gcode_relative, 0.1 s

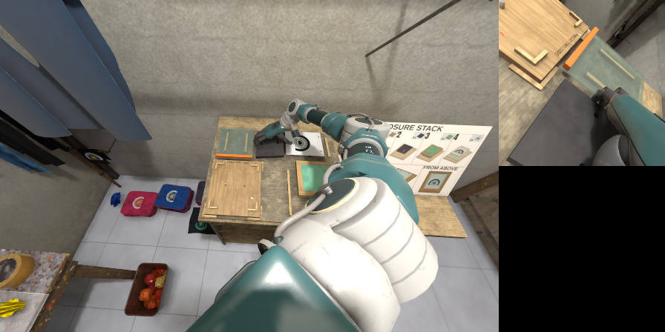R 457 -511 33, -9 -8 -99, 69 71 -12, 96, tips 15 -36 108, 21 129 107, 4 132 108, -13 130 105, -30 122 87. Base. Head -41 57. Camera 105 -52 735, 41 -35 -84, -66 -75 0

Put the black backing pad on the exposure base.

G91 G1 X1.1 Y0.6 Z-0.4
